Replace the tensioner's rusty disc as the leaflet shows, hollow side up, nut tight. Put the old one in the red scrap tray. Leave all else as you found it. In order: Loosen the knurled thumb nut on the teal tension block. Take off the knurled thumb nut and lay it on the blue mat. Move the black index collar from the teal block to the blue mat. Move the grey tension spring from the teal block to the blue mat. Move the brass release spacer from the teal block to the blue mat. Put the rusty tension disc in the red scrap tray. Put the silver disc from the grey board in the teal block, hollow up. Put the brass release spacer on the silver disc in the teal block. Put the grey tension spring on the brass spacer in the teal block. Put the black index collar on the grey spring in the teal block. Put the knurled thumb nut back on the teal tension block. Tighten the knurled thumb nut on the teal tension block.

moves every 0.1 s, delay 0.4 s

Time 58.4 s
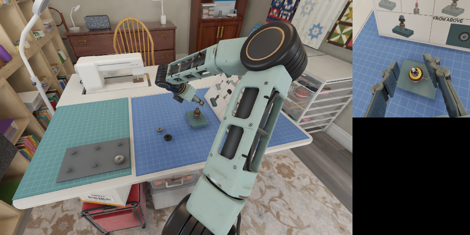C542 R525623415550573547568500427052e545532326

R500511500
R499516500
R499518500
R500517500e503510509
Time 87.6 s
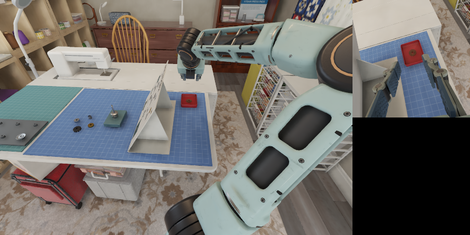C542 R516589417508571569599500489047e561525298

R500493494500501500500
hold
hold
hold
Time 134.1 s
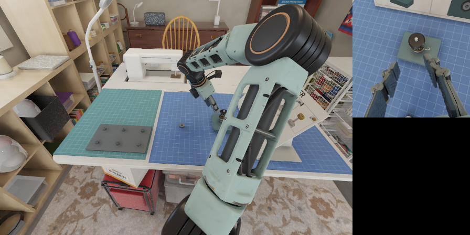C542 R540624405542588521543500410052e543525318

R462521498493500515500
R470528498495500512500
R480529499497499508500
R490523500498499504500
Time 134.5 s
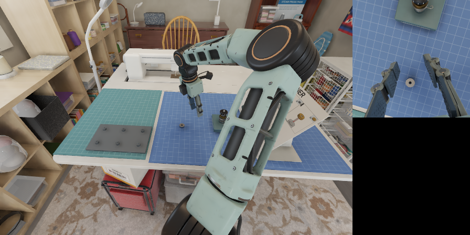C542 R521628404519598509544500410052e547532324

R497514500
hold
hold
hold
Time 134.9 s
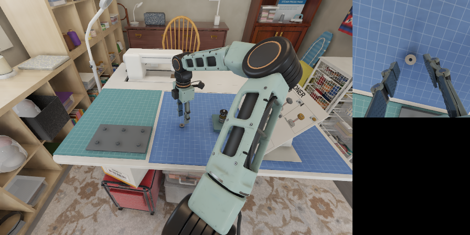C542 R507639403501600501544500410052e550540331

hold
R500504500500504500490
R500509500500508500500
R500513500500512500500e501505503
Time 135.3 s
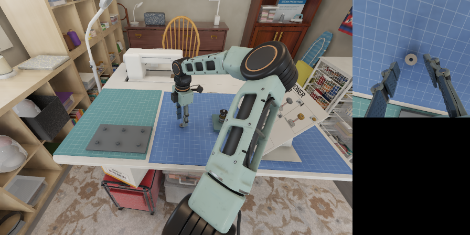C542 R506642403500600500545500410052e550542333

R499515500500514500500
R499514500500513501500
R500510500501510500500
R500505500501505500500
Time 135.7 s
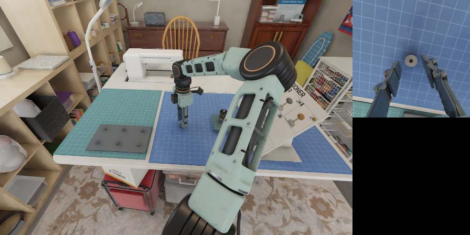C542 R506645403500600500537500407042e549543333

hold
hold
hold
R500500500500500500479
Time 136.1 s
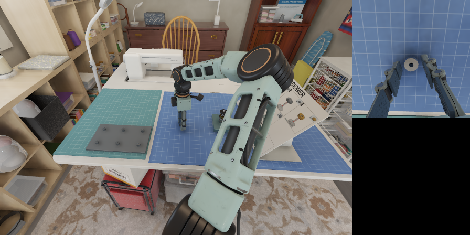C542 R506650403500600500520500402042e549544335

hold
hold
hold
hold
hold
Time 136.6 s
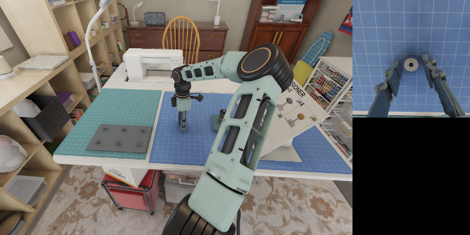C542 R506650403500600500520500402038e549544335

R500500500500500500494
hold
hold
hold
hold
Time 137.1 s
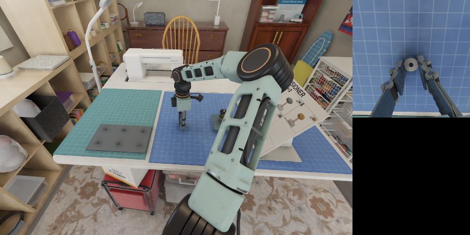C542 R506650403500600500520500402025e549544335

R500496500
R500491500
R500480500
R500470500
R502460500500499500500
R505455500499496500500e501486487
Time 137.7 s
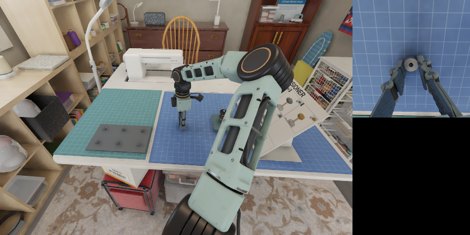C542 R506650403500600500520500402025e549544334

R513458499499492500500e506491487
R521466500499487500500
R525477500499484500500
R527486500499484499500
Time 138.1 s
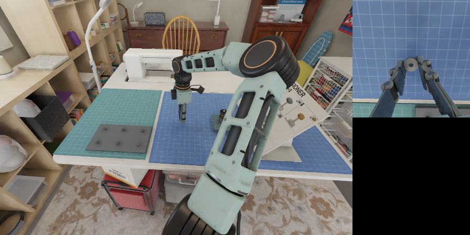C542 R506637403500600501521501402025e548538330

R528494500500483499500
R527497500500483500500
R528499500499483500500
R528500501499483499500
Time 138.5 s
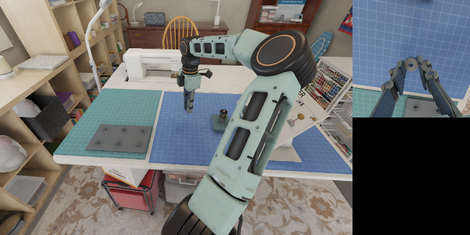C542 R514622403499600500538501407025e551535325

R528500501500483499500e515509495
R527499500500484500500
R527500500500484500500
R527500500500483499500
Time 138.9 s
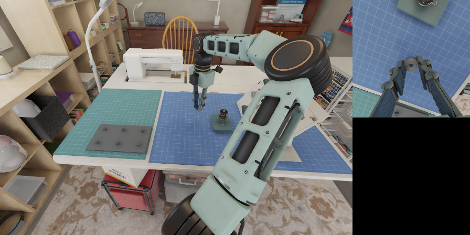C542 R527620403499600500560500420025e557537322

R528500500500483499500
R528501500500483500500
R527503500499483500500
R526504500499484500500
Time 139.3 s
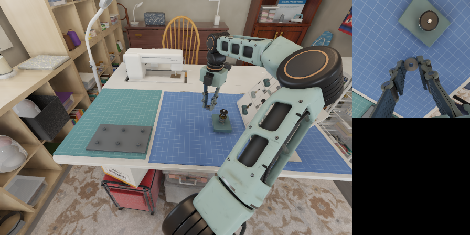C542 R539620404499600500579501438025e564541319

R520507501500488499500
R513509500500492499500
R505506500500496499500
hold
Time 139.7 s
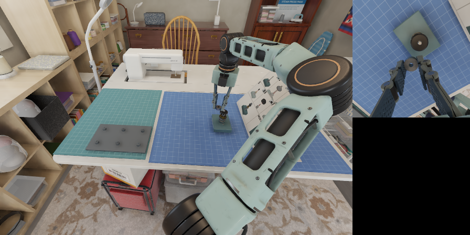C542 R551620404499600500592500461025e569545318

hold
R502499504e503506502
R503499507500500501500e502507505
R504500508
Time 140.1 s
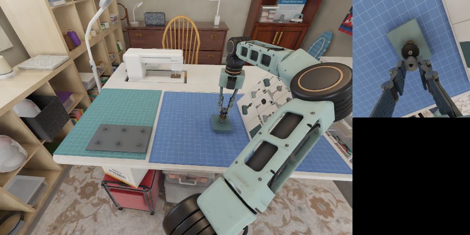C542 R557623404500600500596500474025e571547317

R503499508
R502499505501500500500
hold
hold
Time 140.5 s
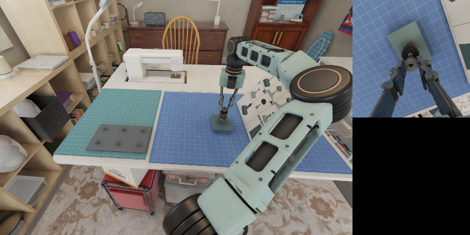C542 R558623405500600500597500474025e571549318

hold
hold
R500501500
R500503500500500499500
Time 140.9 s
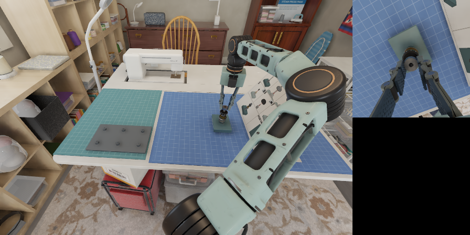C542 R559623408499600500597501474025e571550320

R500504500
R500504500
R500504500
R500504500
hold
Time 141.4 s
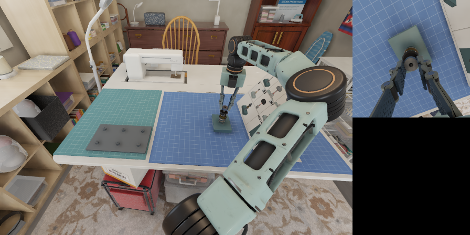C542 R559624408500600500597500474025e571550320

hold
R500502500500510500500
R500502500500523500500
R500501500500536500500
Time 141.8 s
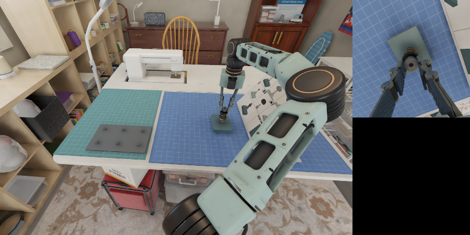C542 R559625408500600500597500474025e571550320

R500501500500547500500e494493500
R500501500501551500500
R500501500501550500500
R501501500501551500500
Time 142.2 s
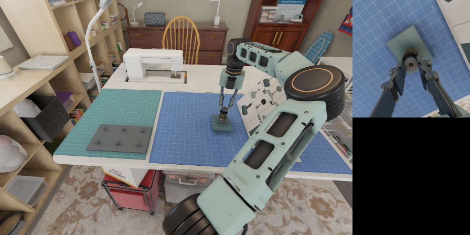C542 R559625408500600500591500459025e570549321

R501501500501552500500e491491499
R501501499501551500500
R501500499501551500500
R501500499501551500500
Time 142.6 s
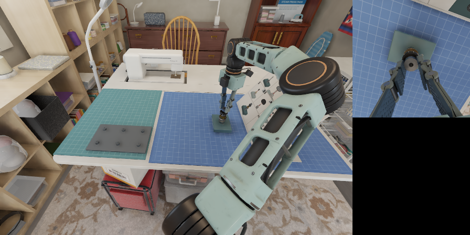C542 R559626408500600500540500408025e567545321

R501500499501551500500e491491499
R501500499501551500500
R501500499501551500500
R500500499501550499500e489491501
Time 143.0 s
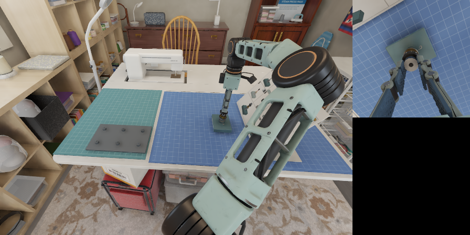C542 R559625408500600500463499407025e562541321

R500499499500551499500
R500499499500551500500
R500499498501551500500
R500499499501551500500e489493501
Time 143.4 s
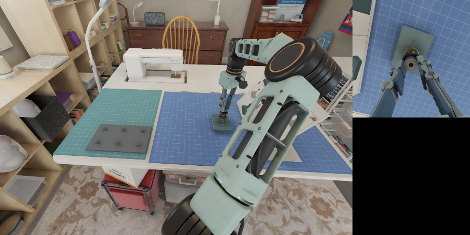C542 R559626408499600500409499460025e557537321

R500499499500551500500
R499499499500552500500
R499498499501551500500
R499498499501551501500e490495501
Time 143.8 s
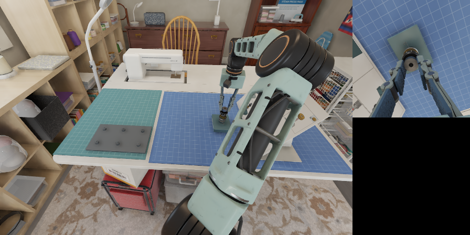C542 R559626408500600500406500535025e552534322

R499498499501550501500
R499498499501551500500
R499498500501552500500
R499498500501550500500e491497501
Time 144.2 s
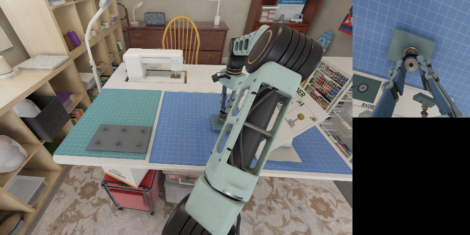C542 R559626408500600500459501591025e546531323

R499497500502550500500
R499497500502551500500
R499497500501549500500
R499497501501540500500
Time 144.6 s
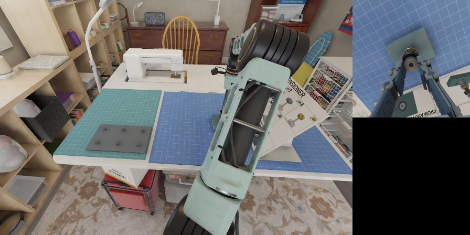C542 R559626407500600499534501594025e541530325

R499497501501529500500
R499497501501516500500
hold
hold
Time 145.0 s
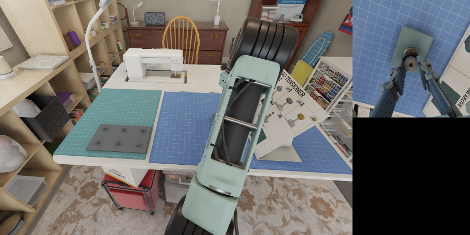C542 R559626407500600499590501544025e537529326

R500499500500500500500
hold
hold
hold
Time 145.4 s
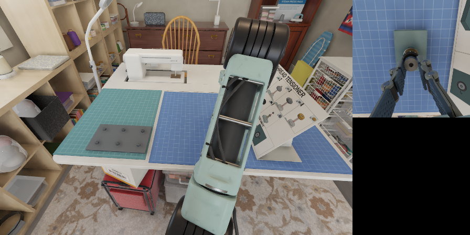C542 R559626407500600499598500517025e535529327

R500500500500500500500
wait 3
R500499500500498500514
R500499500501488500511
R500498500501477500500
R500499500500465499500
R499500500499454499500
R500500500499451499500e513503497
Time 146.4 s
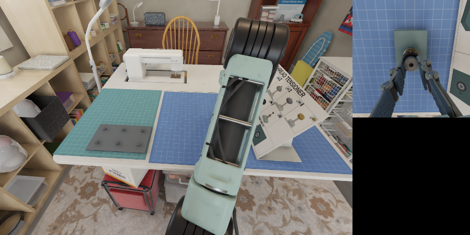C542 R559626407500600499598500521029e535529327

R501500500499450500500
R501500500499450500500
R499500500499449500500
R500501499499449500500
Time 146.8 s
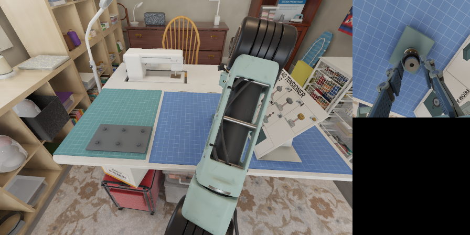C542 R559626408500600500570500571036e537529326

R500501500499450500500e513503496
R500500500500451500500
R500500500500450500500
R500501500499450499500e512506497
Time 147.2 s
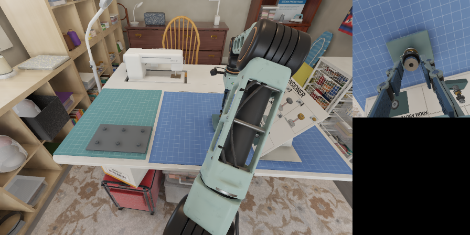C542 R559626408500600500500500600036e542530325

R500501500499449499500
R501500500499449500500
R500500500499450500500
R500501500499450500500e513507498
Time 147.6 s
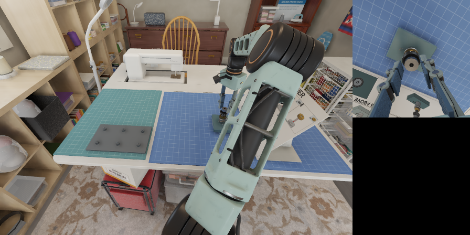C542 R559626408500600500431500573036e547531323

R500500500499450500500
R500500500499450500500
R499501500499449500500e512508498
R500501500500449500500
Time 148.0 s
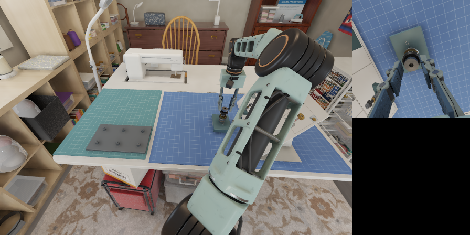C542 R559626408500600500400500503036e552534322

R500501500500450500500e512509497
R500500500499450499500
R500500499499450499500
R499500500499450500500e512510499
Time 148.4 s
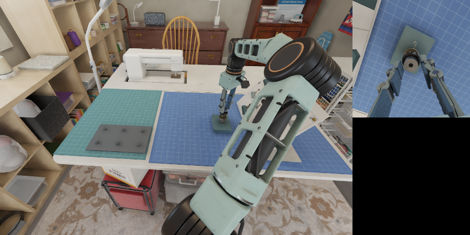C542 R559626408500600500426500433036e558537321

R500501500499451500500
R501501500499450500500
R499500500499450500500e510511499
R500500500499450500500
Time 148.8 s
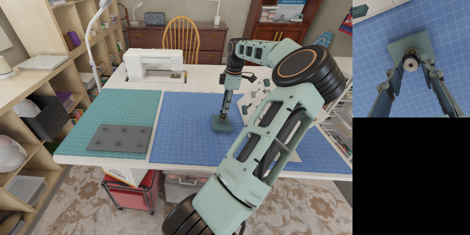C542 R559626408500600500493500400036e562540321

R501500500499451500500
R500500500500460500500
R499500500500472500500e506508499
R500501500500485500500
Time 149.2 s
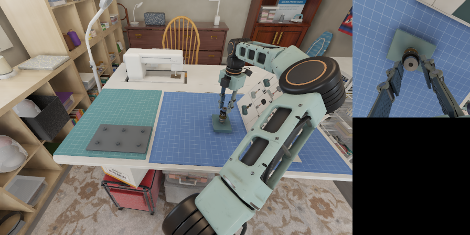C542 R559626408500600500564500424036e567546321

hold
hold
hold
R500500500500511500484
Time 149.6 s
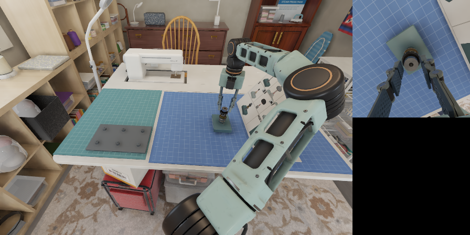C542 R559626408500600500594500467036e570549320

R500500500500524500500
R500499500500537500500
R500500500501547500500
R500499500501552500500e493490499
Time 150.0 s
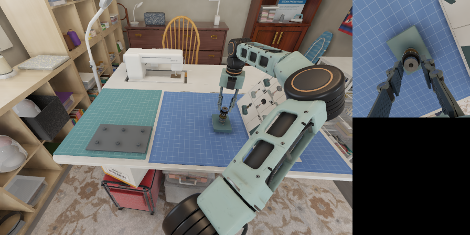C542 R559626408500600500594500466036e570550320

R500499500501553500492
R501499500501552500500
R501499500501552500504
R501499499501552500500e490491500
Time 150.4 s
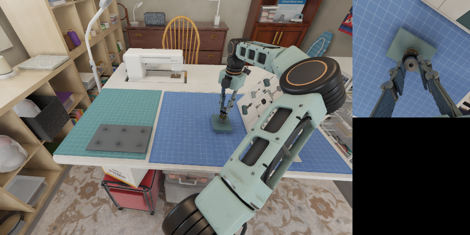C542 R559626408500600500558500419026e567546320

R501499499501552500500
R501499499501551500500
R501499499501553499500e489489500
R501499499501553499500
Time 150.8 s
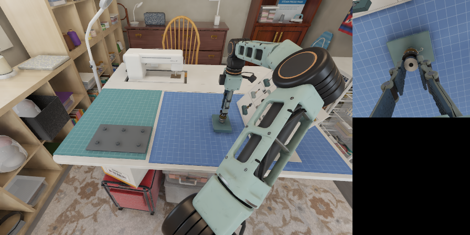C542 R559626408500600500482500402025e563541321

R501498498501553500500
R501498498501552500500
R500498498500552500500e488493501
R500498498500552500500
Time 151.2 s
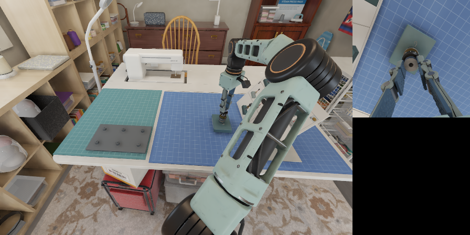C542 R559626408500600500417500444025e558538321

R500498498500552500500
R500498498500552500500e488494502
R499498498501553500500
R499498499501552500500
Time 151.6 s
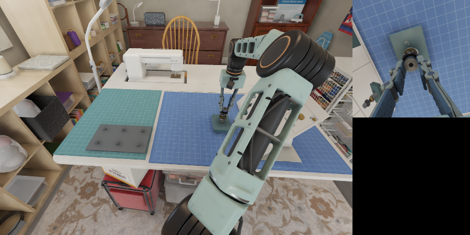C542 R559626408500600500402500520025e553534322

R499498499501552501500
R499497499501553501500e490496501
R499497499501553501500
R499497500501552501500
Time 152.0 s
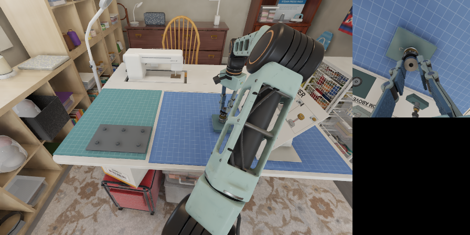C542 R559627408500600500446500584025e547532323

R499497500501552500500
R499497500501552500500e489496501
R499497500501551500500
R499497500501542500500
